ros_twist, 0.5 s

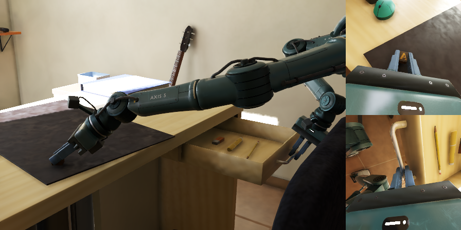R 252 8 25, 44 10 -89, 90 -1 44, 10. L 647 642 143, 65 45 -61, 57 -82 1, 21. Camera -61 1156 510, 55 -78 -30, -82 -58 0

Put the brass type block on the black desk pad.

right_twist: {linear: {x: 0.004, y: 0.001, z: 0.004}, angular: {x: 0.00, y: -0.02, z: 0.00}}
right_gripper: {position: 0.007}
left_twist: {linear: {x: 0.001, y: 0.000, z: -0.004}, angular: {x: 0.00, y: 0.00, z: 0.00}}
left_gripper: {position: 0.000}
